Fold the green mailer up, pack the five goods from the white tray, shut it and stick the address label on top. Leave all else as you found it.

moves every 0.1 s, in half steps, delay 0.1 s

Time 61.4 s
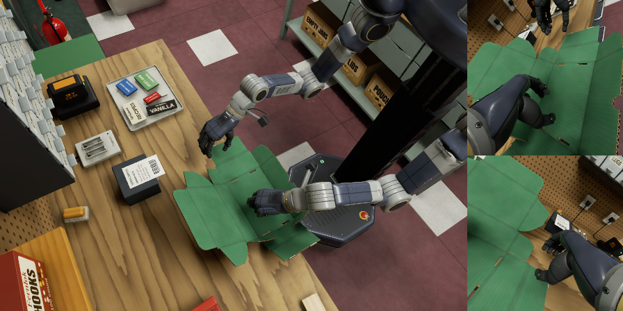C562 R493739382491596475415480451045t515517624i521577626m504577625r487577621l473579610e574731450 L532745337500600500597500474045t515483624i524424625m506423625r490460567l478461559e623727344

hold
hold
L504496500
hold
L504498500
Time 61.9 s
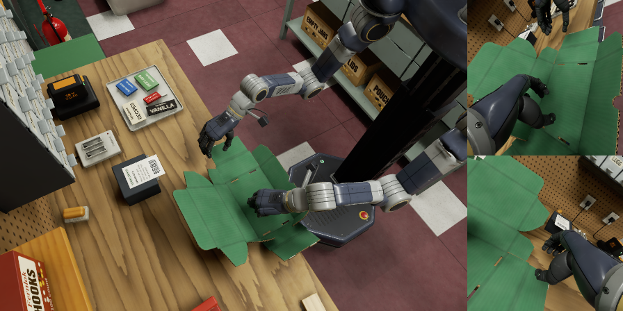C562 R493739382491596475415480451045t515517624i521577626m504577625r487577621l473579610e574731450 L532744337500600500597500474045t515483624i524424625m506423625r490460567l478461559e623727344

hold
hold
R493524495498500498500 L502514502
R483548487 L504532502
R472554482495500494500 L504538500
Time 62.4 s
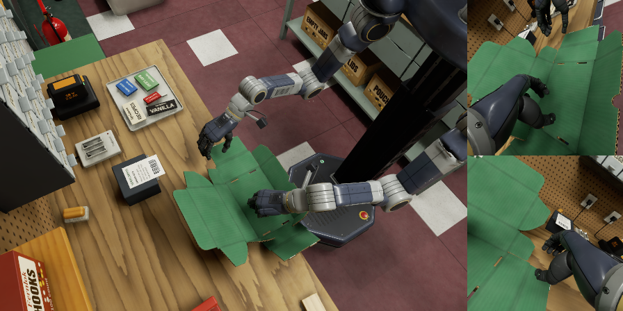C562 R492742381492596474415480451045t515517624i521577626m504577625r487577621l473579610e574731450 L532747337500600500597500474045t515483624i524424625m506423625r490460567l478461559e624727344

R470544477491498489500 L502534500
R487530471485496485500 L502528500
R509514469478496482500 L502518500
R524502474476496482500 L504514502
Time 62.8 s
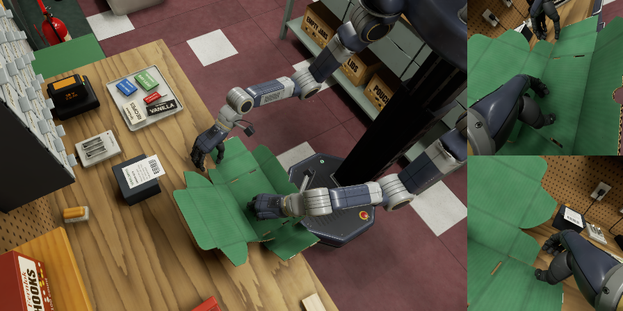C562 R488751375502594466415484450045t515517624i521577626m504577625r487577621l473579610e570730449 L532753337500600500596500474045t515484624i524424625m506423625r490460567l478461559e626729345

R531492483481498486500 L504518502
R534482497489498493500 L504520502
R535474505i500499500 L504520500
R539472505504500502500
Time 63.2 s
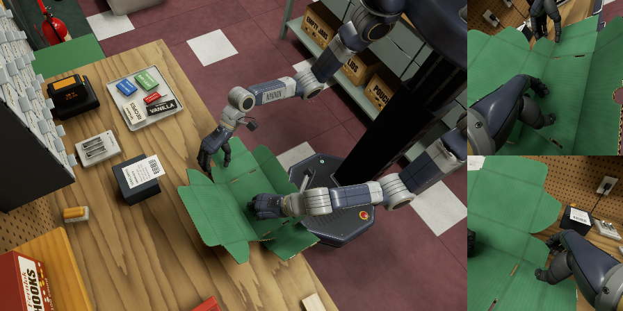C562 R494748372511589456414486451045t515517624i521578626m504577625r487577621l473579610e572730449 L532753337499600500597500474045t515484624i524424625m506424625r490460567l478461559e626729345

R542472496510502505500 Li500499500
R543476484510502505500
R538480475508500505500i501498499 Li499498500
R531488465506500503500e496498496 Lt500498500m501499500
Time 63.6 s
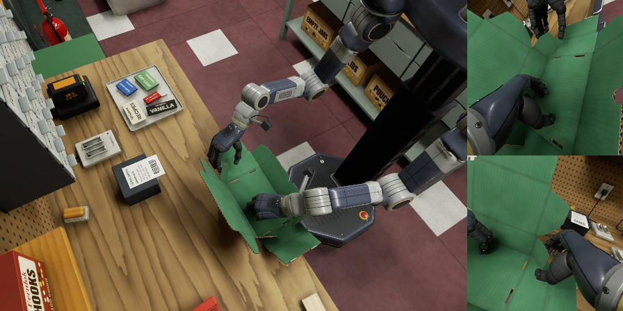C562 R503743371507592461414486451045t515517624i520577626m504577625r487577621l473579610e577732449 L532753337500600500597500474045t515484624i524424625m506424625r490460567l478461559e626729345

R524494458504500504500
R516502454501500506500
R508504459
R493492493 Lt501498501i500498501m500499501
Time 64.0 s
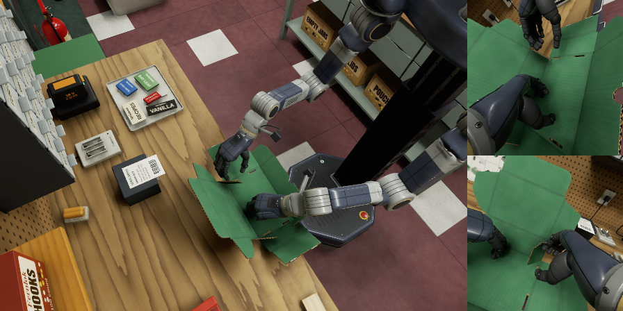C562 R507742363504593463414484451044t515517624i521576625m504577625r487577621l473579610e576732447 L532753337500600500597500474046t515484624i523423625m507423625r490460567l478461559e626729345

R479474530i501501501
R469466559499500508500
R472468571497500516500i500501501 Lt500498500m499499500
R503484578494502525500i499500500
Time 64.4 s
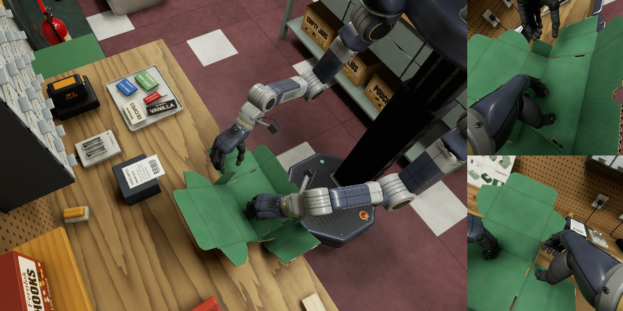C562 R502737370500593462415480451045t515517624i522577626m504577625r487577621l473579610e575732448 L532753337500600500596500474045t515483625i523423626m507423625r490460567l478461559e626729345

R539500581492502529500
R561508579491502529500
R569514574490502527500 Lm500501500
R566522564492500523500
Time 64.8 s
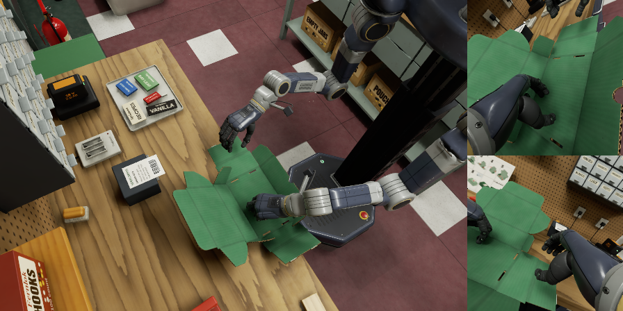C562 R510736388480588456421459455045t515517624i521576626m504577625r487577621l473579610e597737454 L532753337499600500597501474046t515483624i523423626m506422625r490460567l478461559e626729345

R561530553494500519500
R553540535495502512500 Li501498500
R546544516497500506500
R533532487
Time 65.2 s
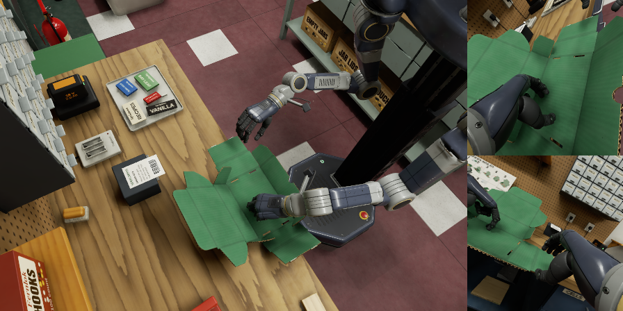C562 R521742397469583453426448458045t515517624i521576626m504577625r487577621l473579610e626734454 L532753337499600500597501474045t515483624i524423626m506423625r490460567l478461559e626729345

R523516464500500500500 Li500499500
R512502455
R500492458502500498500
R485480465504500496500
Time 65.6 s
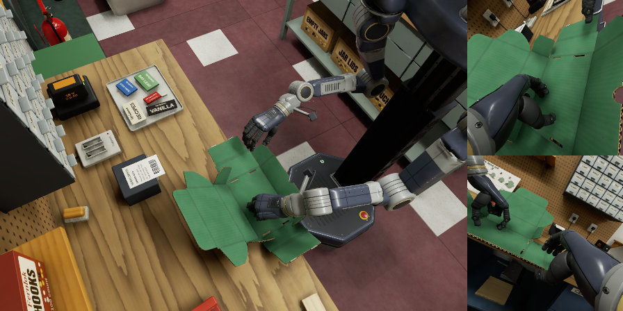C562 R527746391469582452426447458045t515517624i521576626m504577625r487577621l473579610e632732455 L532753337500600500597500474045t515483624i524423625m506423625r490460567l478461559e626729345

R475472470503500494500
R475470470508502495500t501501500 Lm501499500
R483474463510504497500 Li500499500
R494476458508504501500t502503500
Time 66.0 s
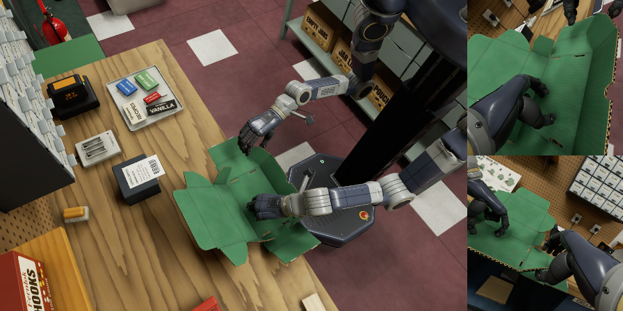C562 R522741384471585457424452456047t514515624i521576626m504577625r487577621l473579610e621735455 L532753337500600500597500474045t515483624i524423625m506423625r490460567l478461559e626729345

R506482455506504501500
R516490456504504502500 Li500499500
R525496462502502502500t503503500
R529502467
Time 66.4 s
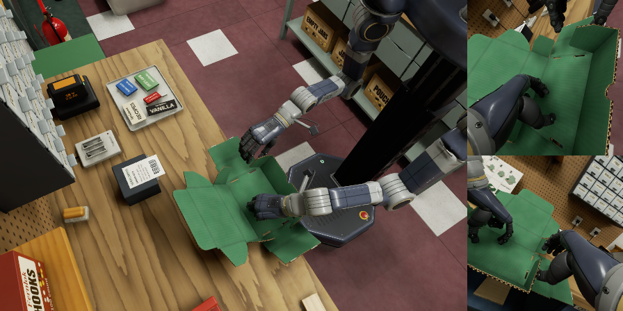C562 R524738375469587461424453456045t514516624i521576626m504577625r487577621l473579610e611737456 L532753337500600500597500474046t515484624i524423625m507423625r490460567l478461559e626729345

R528506475
R519506484 Lm499500500
Lt499497500
hold
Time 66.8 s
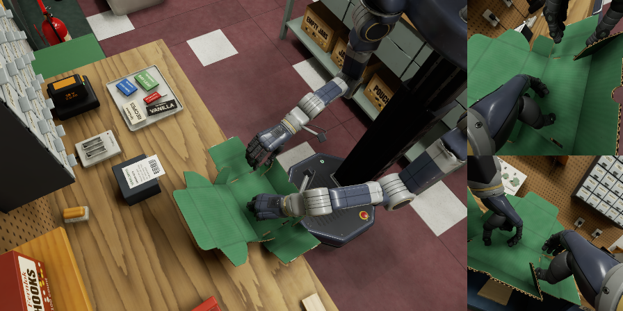C562 R529738371469587461424453456043t515519624i521576626m504577625r487577621l473579610e611737457 L532753337500600500597500474046t515483624i524423625m506423625r490460567l478461559e626729345

Rt502499501 Lt499497501m500500501
hold
Rt501498500
Li500501500
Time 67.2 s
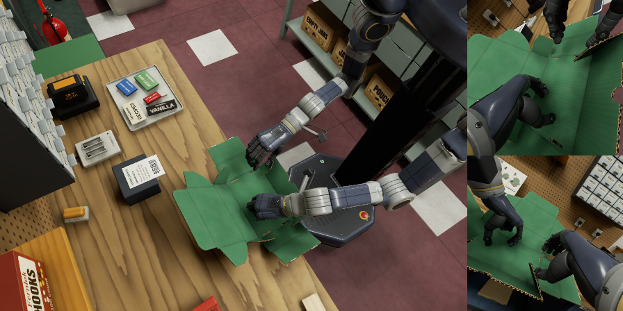C562 R529738371469587461424453456043t516518625i521576626m504577625r487577621l473579610e611737457 L532753337500600500597500474046t515483625i524422625m506423626r490460567l478461559e626729345

R500502498502502500500t500498500
hold
R500502498500500500500t500498500 Lt499498499
hold
